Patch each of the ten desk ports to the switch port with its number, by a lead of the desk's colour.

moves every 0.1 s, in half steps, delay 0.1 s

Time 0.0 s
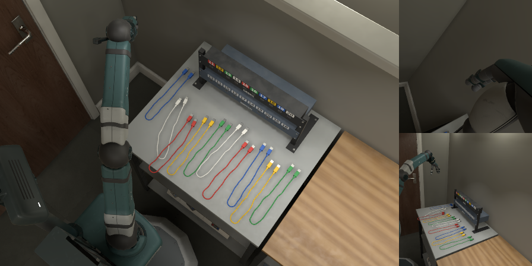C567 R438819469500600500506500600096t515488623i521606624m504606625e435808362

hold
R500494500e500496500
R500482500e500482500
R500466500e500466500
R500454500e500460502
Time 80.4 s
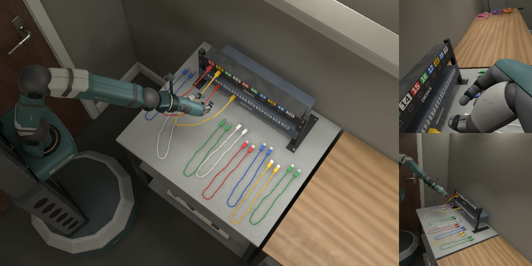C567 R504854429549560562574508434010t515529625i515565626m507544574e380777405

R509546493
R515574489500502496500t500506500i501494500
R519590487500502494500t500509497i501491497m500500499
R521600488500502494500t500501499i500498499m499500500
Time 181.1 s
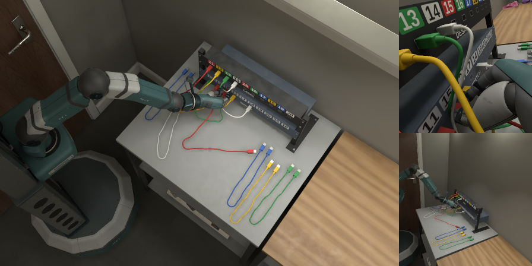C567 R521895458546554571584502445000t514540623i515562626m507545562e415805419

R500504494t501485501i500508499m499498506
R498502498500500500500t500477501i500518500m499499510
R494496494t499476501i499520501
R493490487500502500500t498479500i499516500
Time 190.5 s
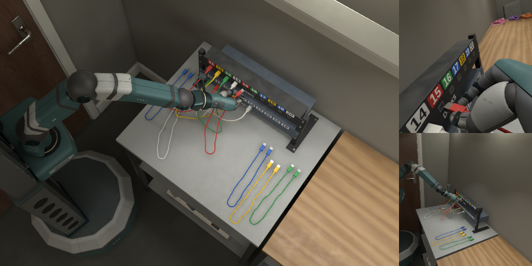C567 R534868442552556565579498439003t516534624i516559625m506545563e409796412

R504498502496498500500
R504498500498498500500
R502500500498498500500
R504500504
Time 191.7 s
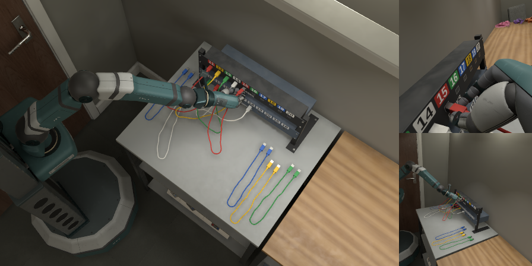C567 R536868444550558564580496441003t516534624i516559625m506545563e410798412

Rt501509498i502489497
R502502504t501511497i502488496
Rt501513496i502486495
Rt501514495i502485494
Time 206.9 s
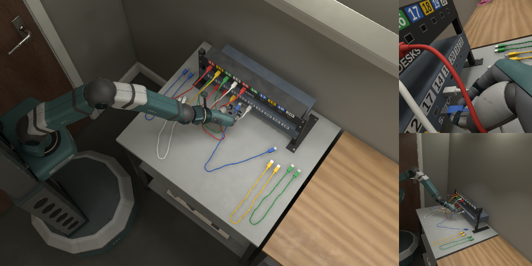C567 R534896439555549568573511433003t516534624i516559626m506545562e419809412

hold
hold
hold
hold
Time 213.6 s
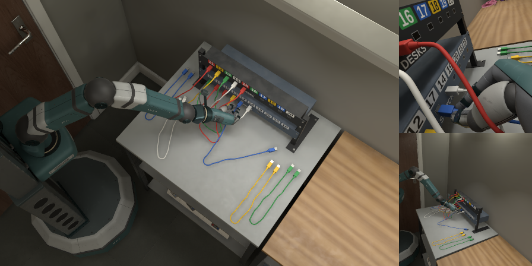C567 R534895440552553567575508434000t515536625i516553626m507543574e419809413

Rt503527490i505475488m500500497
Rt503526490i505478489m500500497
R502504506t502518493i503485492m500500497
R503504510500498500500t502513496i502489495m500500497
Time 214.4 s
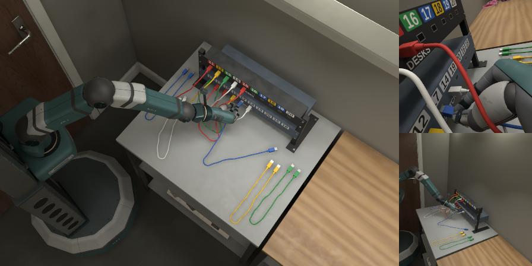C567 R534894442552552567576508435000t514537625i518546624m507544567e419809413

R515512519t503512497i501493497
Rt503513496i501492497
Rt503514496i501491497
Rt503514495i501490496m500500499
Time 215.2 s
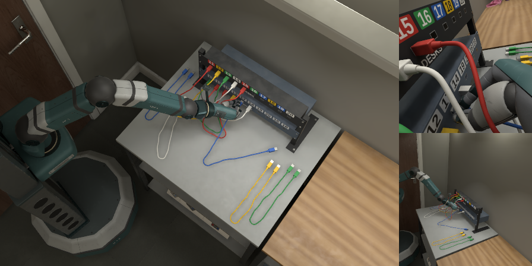C567 R536893445551552568577508436000t512538625i518545624m507544567e419810415

R498502500t503501499i498507501m500500504
R496496500t503493500i497516502m500500506
R496488498498500500500t503492500i498517501m500500505
R493486485498500494500t502492500i498516501
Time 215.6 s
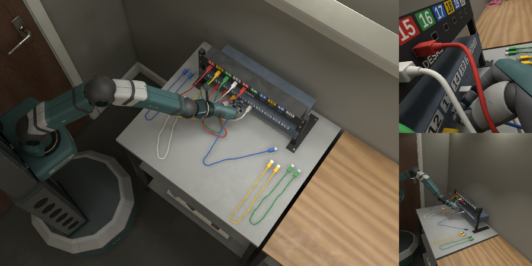C567 R536893445551553568577508436000t513537624i517550624m507543571e419809415

R490488475499502490500t501495500i499508500
R490494475499502490500t501497500i500501500
R494498479499502492500
R495500486498500494500i500498500
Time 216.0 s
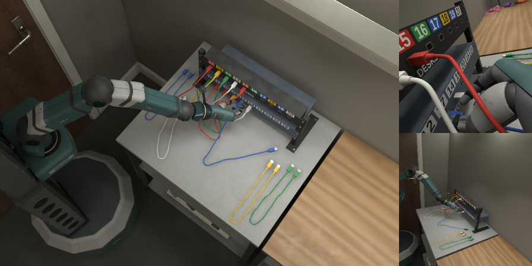C567 R534890442554550567576503436010t516529624i515565625m507544574e418807413

R495500490498500494500t500501500
hold
hold
Rt499501500
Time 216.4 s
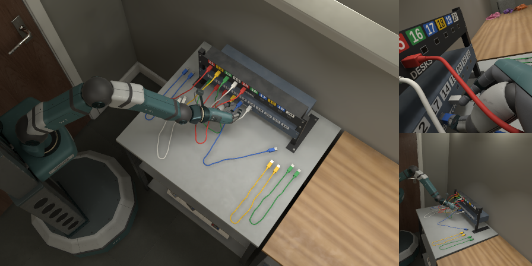C567 R533890439557549566576500435009t516529624i515563625m507544574e417807412

hold
Rt499501500
Rt499501501
R502502502500500502500
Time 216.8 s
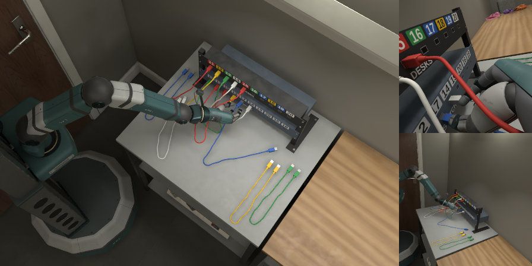C567 R533890439557549566576500435008t515530624i515563625m507544574e418807412

R505506508498498502500t500501500
R511510515496496504500
R513514517494496504500
R509516515496496504500
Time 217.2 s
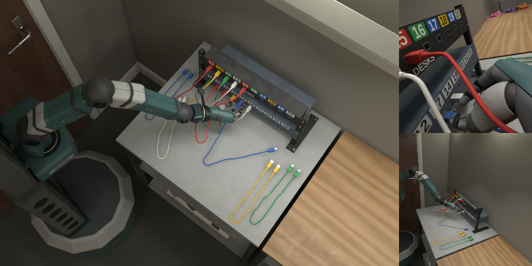C567 R534892441555551566577500436007t515531625i515563625m507544574e418808413

R505516508
R504512504
R502510500t501499500
R500506500
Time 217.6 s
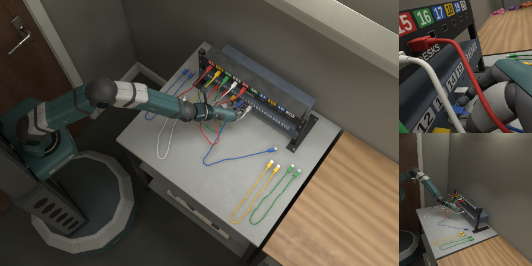C567 R536895443553553566578500438007t515531624i515563625m507544574e420811414

Rt500499500
hold
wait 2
Rt500505500i500497501
hold
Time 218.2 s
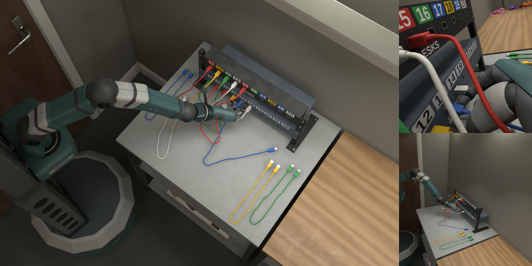C567 R536895443553553566578500438008t515530624i515563625m507544574e420811414

Rt500505500i501495500
Rt500501500i501493500
Rt500505498i501493498
Rt501513496i502486495m500500498
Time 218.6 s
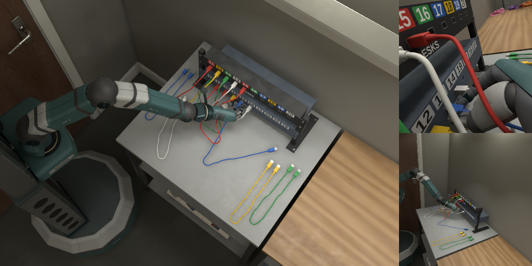C567 R536895443553553566578500438003t515533625i516559627m507544574e420811414

Rt501521493i503480492m500500497
Rt502521493i504479492m500500497
Rm500500497
Rm500500497
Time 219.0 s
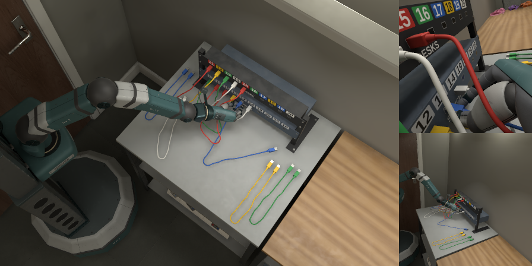C567 R536896443553553566578500438000t516536624i519559626m507544571e420811414

Rm500500497
Ri497479491m500500497
hold
Rt501529487i501469485m500500497
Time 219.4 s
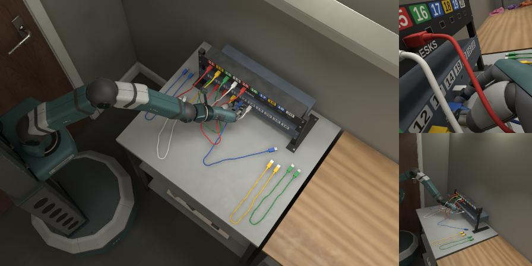C567 R536896443553553566578500437000t517536624i520559627m507544567e420811414

R500500500t505538480i508461477
Rt505539479i509460476m500501498
R500500506m500501498
R501500510500498500500
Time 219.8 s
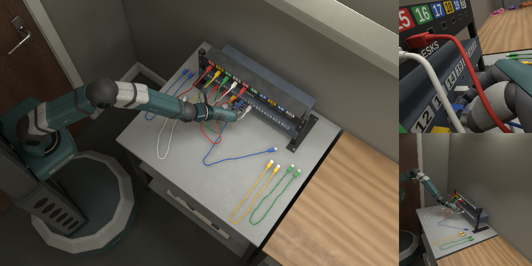C567 R536895443553553566578500438000t515536624i516558626m507544564e420811414

R503500514
R506500521
R512500525500496500500
R512502525
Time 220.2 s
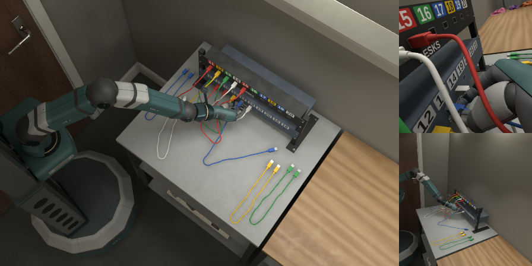C567 R536895444553553567578500438000t514537624i516559626m507545563e420812414

R510502525
hold
hold
R502504504500500500500
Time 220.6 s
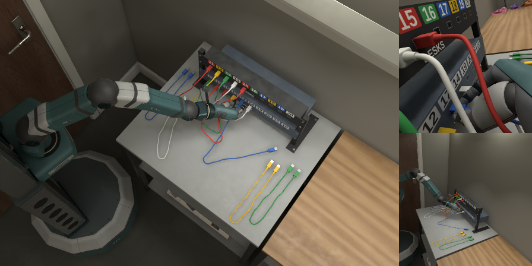C567 R537895445552553567579500439000t513538623i515560626m507545563e421813415

R497504492500502500500t505527487i506468484m500500502
R497504492t502508497i502487495m500499507
R499502492t501493501i500502499m500499506
R495496490t500491501i499504499m499499508
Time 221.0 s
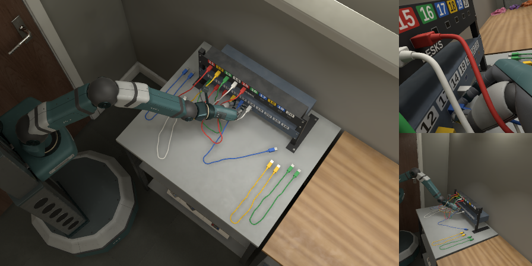C567 R537895445553553567578500438000t515537624i516561626m507544568e421812414

R491490485500502500500t500492500i500505499
R487482481t499494500i499504500
R484478477500502500500t500496500i500501500
R479470466498504506500m500500501
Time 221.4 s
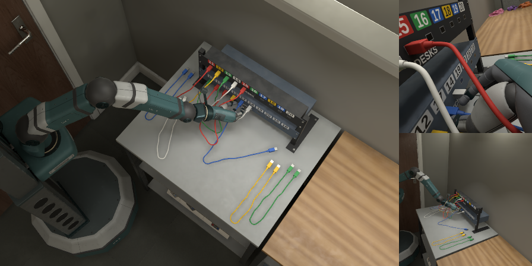C567 R535894442553553566578500437011t515528624i515565625m506543574e419810413

R471464460497506512500t500499500
R471464464499506512500
R474472472499504512500t500501500
R479480480497502510500
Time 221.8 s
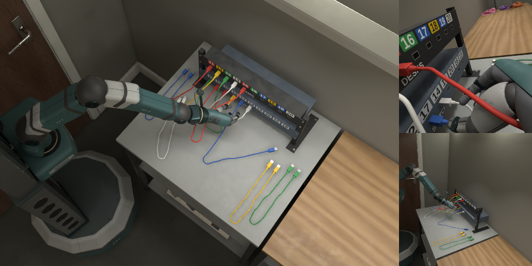C567 R529886433552557563575505434012t515527624i516565625m506543574e412799409

R485486485497502508500t500502500
R493492491t500502500
hold
R500500500
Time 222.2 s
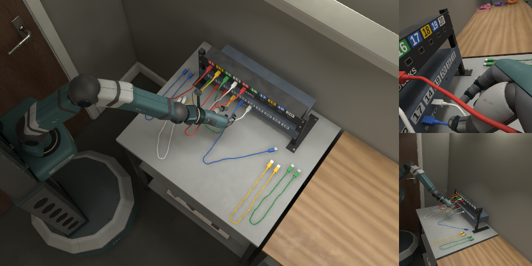C567 R526884431550560562574508433010t515529624i516565625m506543574e410797408

hold
Rt500493500i500507500
Rt500481500i500519500
Rt500477500i500523500
Rt500480499
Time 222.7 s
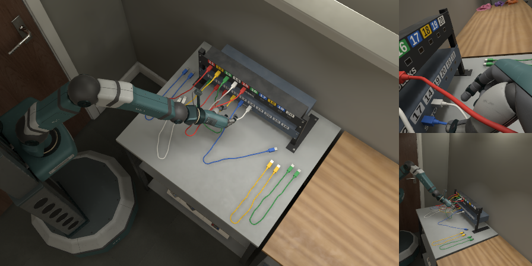C567 R526884431550560562574508433034t515513625i516582625m506543575e410797408

Rt500486499
Rt500491499
R498498498
R489496489494498504500
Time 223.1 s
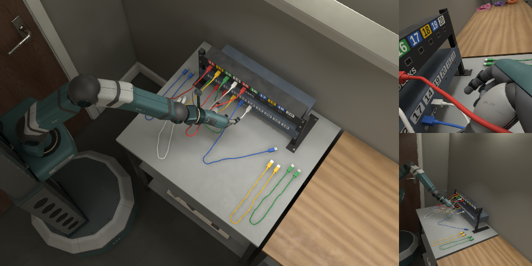C567 R526884431550560562574508433052t515499624i516589625m506543575e410797408

R478492478485494507500t500501500
R463488463477492510500
R453486454473488512500t500503500
R450484448471486516500t500504500
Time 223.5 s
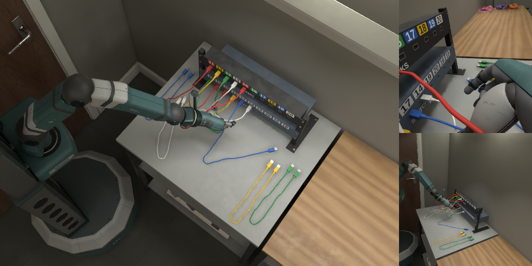C567 R519882423542572555577503437051t515500624i516589625m506543575e404791406

R450486448471486516500t500504501
R457488457477488514500
R468492467481490511500
R478494476485492509500
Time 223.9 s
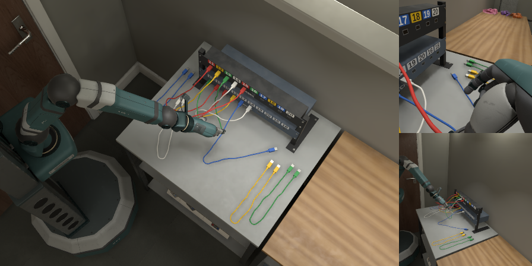C567 R510880415531583546582500443047t515504625i516589625m506543575e398787403

R483496483489494507500
R491498489
hold
R500500500
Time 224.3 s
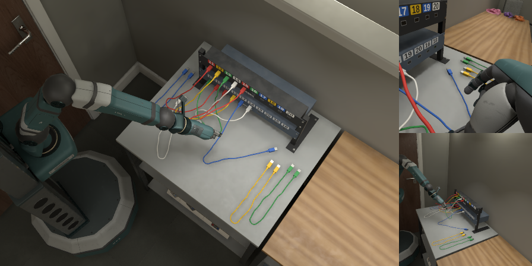C567 R507880411527587542584500446047t515504625i516589625m506543575e395785402

hold
R502500500t500504500i500493500
R520508496504504496500t500510500i500487500
R545518489509510493500t500510500i500487500
R572532481513514489500t500510500i500488500
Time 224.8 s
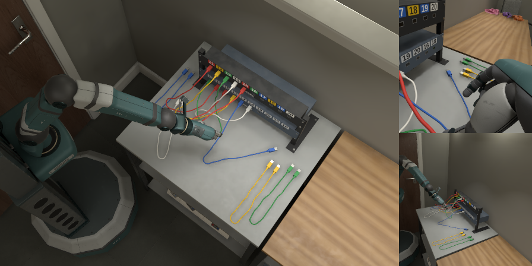C567 R510881411529586543583500444036t515511625i516579625m506543575e397786402

R588540477515518485500t500509500i500489500
R596548477517518481500t500509500i500489500
R598552477517518481500t500510500i500489500
R596556479519516481500t500511500i500490500
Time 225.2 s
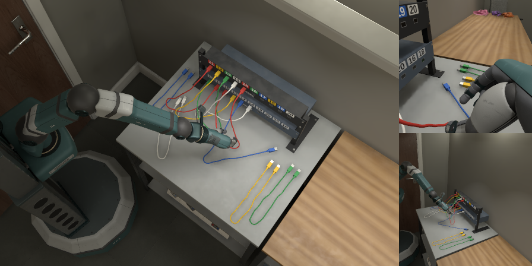C567 R529889407543577547576498434017t515522625i516565625m506543575e410797400

R594558481520516479500t500512500i500495500
R594562483520514479500t500505499i500495499
R591562485519514481500t501516495i503483494m500500497
R575554486517510483500t500505499i501495499m500500499
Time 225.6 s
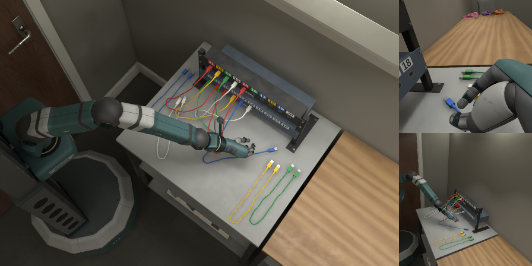C567 R549901404557564552568499427001t515534624i516556625m506543574e425817399

R557544488513508487500t501514496i502490496m500500498
R541530491509506489500t500498501i499507502m500500502
R529522492507504492500
R515512493
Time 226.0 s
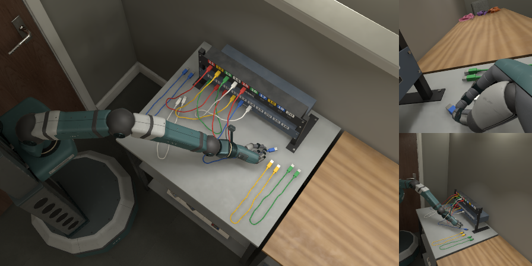C567 R562909402565554554564500423000t515538623i517555625m506543574e432839398

hold
hold
hold
hold
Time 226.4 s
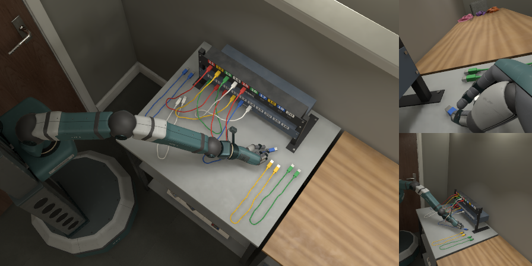C567 R562910402565553554563500423000t515537624i516557625m506543575e433840398

R500500500
hold
hold
hold
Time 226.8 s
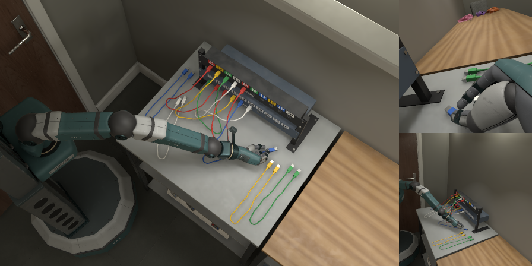C567 R562910402565553554563500423000t515537624i516557625m506543575e433840398

hold
hold
Rt500491500i499509500
R502500500
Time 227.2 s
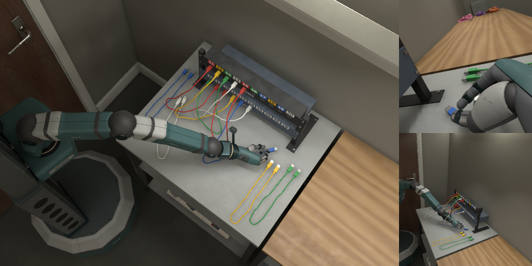C567 R562910402565553554563500423001t515535624i516559625m506543575e433840398

R510504501
R520512502
R528520504
R528524504500500498500
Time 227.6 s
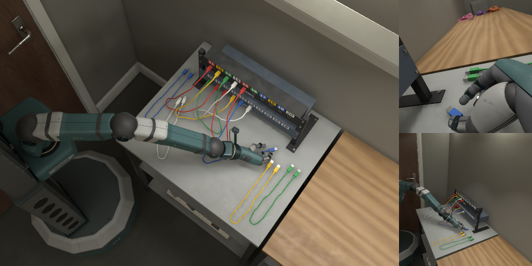C567 R566912402565553554564500423011t515528624i515565625m506543575e434847398

R518524503
R508522503
R504516502
R502514500
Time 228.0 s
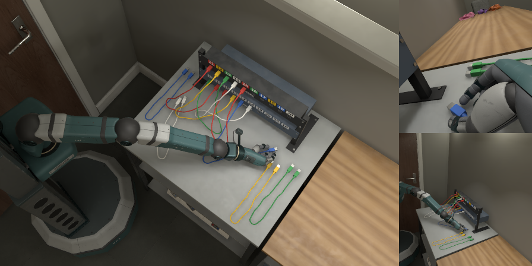C567 R569916403566553554564500423012t515528624i515565625m506543575e434855399

hold
R500508500m500500499
hold
hold
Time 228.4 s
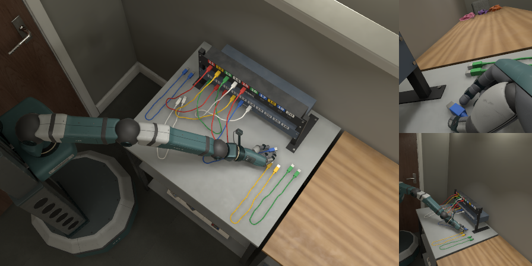C567 R569917403566553554564499423011t515528624i516565625m506543574e434857398

Rt500503500i500496500
hold
R498506504t500503500i500496500
Rt500503500i500496500m500501501
Ri500496500
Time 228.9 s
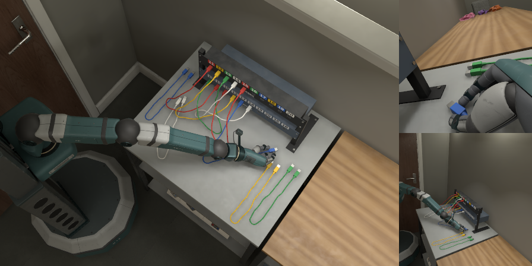C567 R569917403566553554564499423007t516530624i516562625m506543573e434857398

Rt500499500i500499500
Rt500506499i501493498m500500499
Rt501513496i502487495m501500497
Rt502517494i503484493
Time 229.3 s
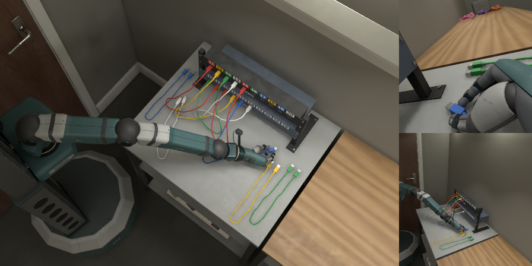C567 R569917403566553554564499423004t515532624i516559625m506544573e434857398

Rm500500497
Rt502516495i503485494m500500497
Rm500500497
Rm500500497
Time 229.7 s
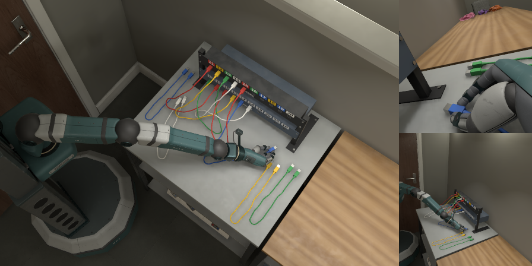C567 R569917403566553554564499423002t516534623i517558624m506544570e434857398

Rm500500497
hold
R500502502i501484494m500500497
R498488500
